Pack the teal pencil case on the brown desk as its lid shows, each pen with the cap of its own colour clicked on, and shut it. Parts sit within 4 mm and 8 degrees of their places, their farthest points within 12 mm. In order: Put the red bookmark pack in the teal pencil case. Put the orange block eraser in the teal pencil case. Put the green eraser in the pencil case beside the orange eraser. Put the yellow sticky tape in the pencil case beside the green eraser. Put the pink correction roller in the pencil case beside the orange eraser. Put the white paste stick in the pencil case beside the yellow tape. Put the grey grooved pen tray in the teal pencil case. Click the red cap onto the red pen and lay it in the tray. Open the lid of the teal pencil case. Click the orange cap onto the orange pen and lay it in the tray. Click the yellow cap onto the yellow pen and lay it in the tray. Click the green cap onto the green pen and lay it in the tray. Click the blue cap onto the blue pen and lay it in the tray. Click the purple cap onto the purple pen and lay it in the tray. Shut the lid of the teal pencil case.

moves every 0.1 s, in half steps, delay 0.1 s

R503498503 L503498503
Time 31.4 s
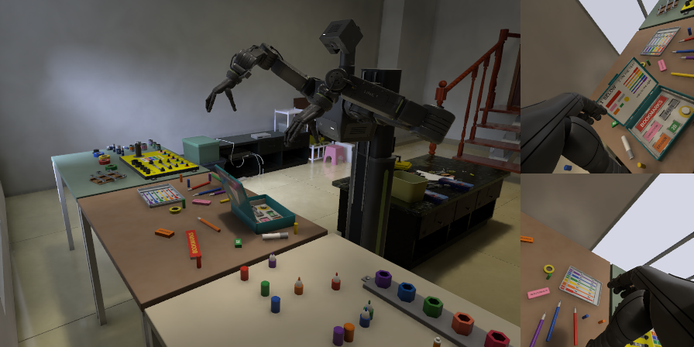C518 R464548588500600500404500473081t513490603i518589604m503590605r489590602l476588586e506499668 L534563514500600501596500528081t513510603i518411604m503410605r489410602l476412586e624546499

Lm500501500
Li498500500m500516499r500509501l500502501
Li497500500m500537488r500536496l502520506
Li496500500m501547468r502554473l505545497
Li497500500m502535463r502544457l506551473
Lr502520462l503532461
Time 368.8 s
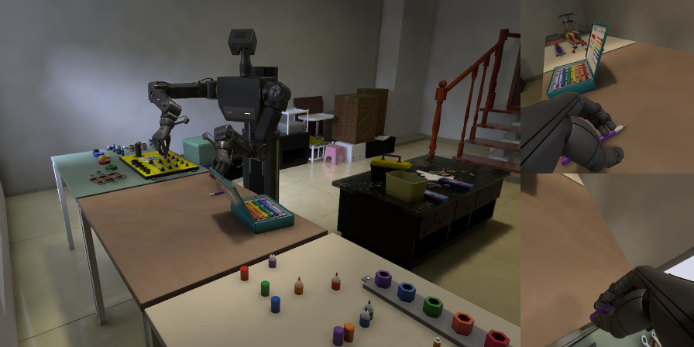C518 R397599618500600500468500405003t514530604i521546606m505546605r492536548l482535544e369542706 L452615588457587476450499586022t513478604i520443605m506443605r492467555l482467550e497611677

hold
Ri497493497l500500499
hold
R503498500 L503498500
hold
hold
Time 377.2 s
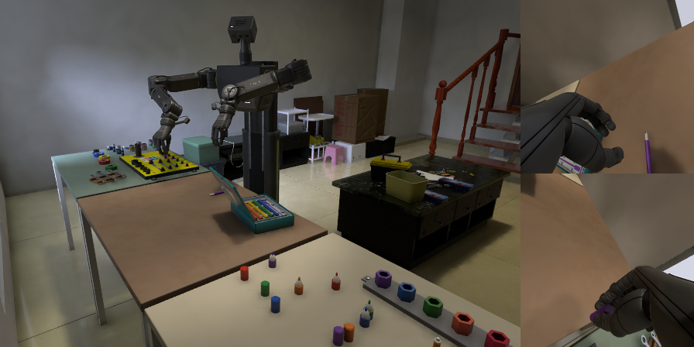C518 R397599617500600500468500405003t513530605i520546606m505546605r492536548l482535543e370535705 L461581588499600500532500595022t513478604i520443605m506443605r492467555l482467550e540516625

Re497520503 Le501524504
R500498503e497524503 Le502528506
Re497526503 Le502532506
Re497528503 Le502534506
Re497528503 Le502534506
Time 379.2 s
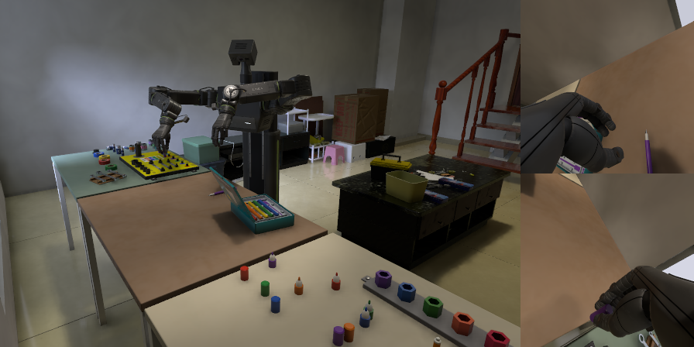C518 R395597620500600500468500405003t513530605i520546606m505546605r492536548l482535543e367547710 L461581588499600500532500595022t513478604i520443605m506443605r492467555l482467550e543531629

R423432564
R412424573
R412424573
R420430566e476478579
R437444552
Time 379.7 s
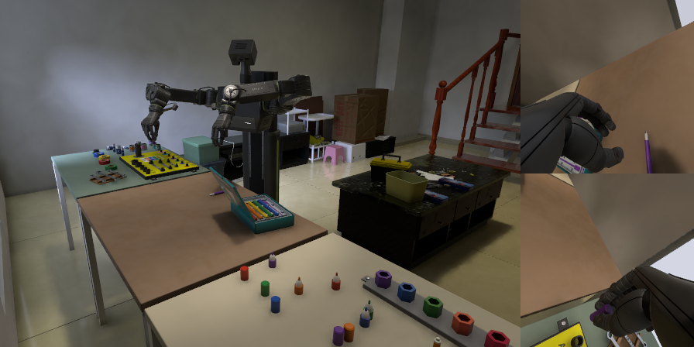C518 R379583632500600499468499405003t513530605i520546606m505546605r492536548l482535543e360543726 L460581588499600500532500595022t513478604i520443605m506443605r492467555l482467550e543531629

R456458538502500499500
R474476522
hold
hold
R500496503
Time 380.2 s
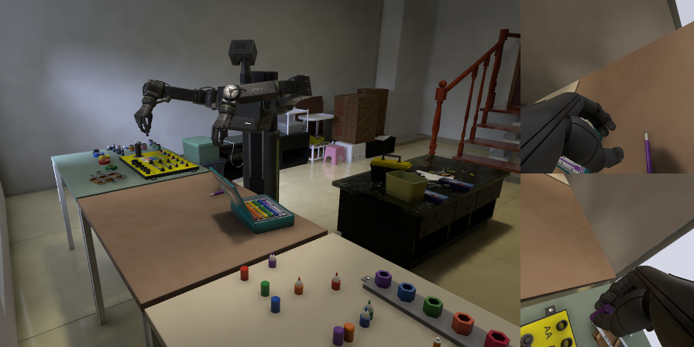C518 R373578637500600500468500405003t513530605i520546606m505546605r492536548l482535543e358542732 L460581588499600500532500595022t513478604i520443605m506443605r492467555l482467550e543531629

hold
hold
B500501501
B502504511
B506510528
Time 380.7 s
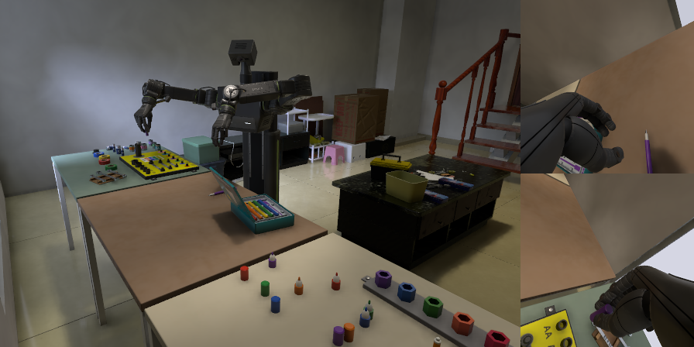C518 R374578636501600500469500405003t513530605i520546606m505546605r492536548l482535543e359541730 L462581588500600500531500595022t513478604i520443605m506443605r492467555l482467550e544531629

L504500499 B509516546
B510519556
B510519556
B509516545
B505509527
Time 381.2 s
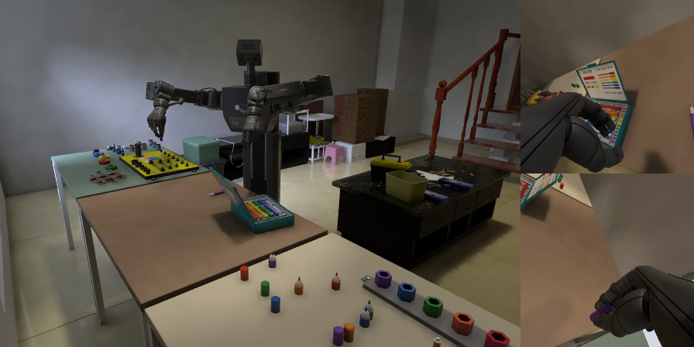C518 R403578607500600500487500401003t513530605i520546606m505546605r492536548l482535543e368541699 L498582577499600500513500599022t513478604i520443605m506443605r492467555l482467550e568531632

hold
R492500507
hold
hold
hold
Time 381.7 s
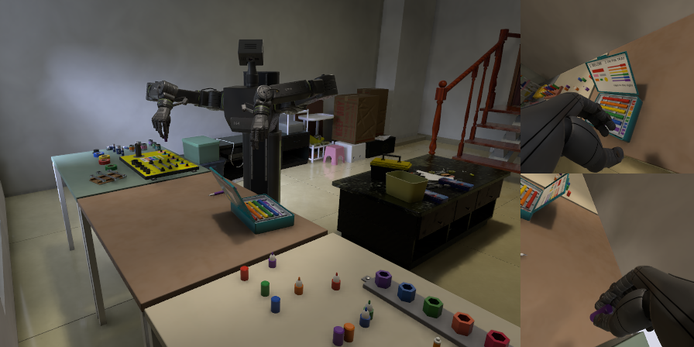C518 R402578607501600500487500401003t513530605i520546606m505546605r492536548l482535543e369542697 L498581577500600500513500599022t513478604i520443605m506443605r492467555l482467550e570531633

hold
hold
hold
hold
hold
